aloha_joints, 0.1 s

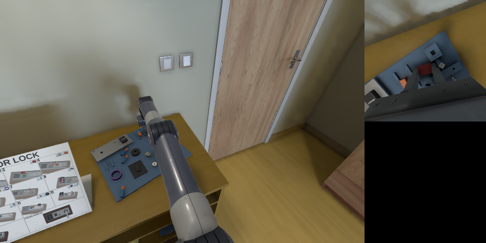R joints 12 85 12 0 70 -1, 783 -157 23, 21 -4 -98, -19 -98 0, 33. Torso joints 478. Base. Camera 14 106 734, 64 -43 -64, -55 -83 0
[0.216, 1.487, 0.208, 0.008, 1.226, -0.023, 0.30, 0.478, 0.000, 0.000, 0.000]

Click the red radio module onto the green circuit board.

[0.215, 1.451, 0.223, 0.008, 1.245, -0.022, 0.00, 0.478, 0.000, 0.000, 0.000]
